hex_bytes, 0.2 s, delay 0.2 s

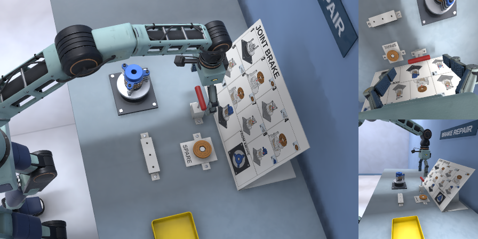R 199 1409 768, 1 100 0, -27 0 96, 138. Base. Camera 2384, 8 90 43, 100 -9 0

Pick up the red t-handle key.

7F480289B80080181C468800800800
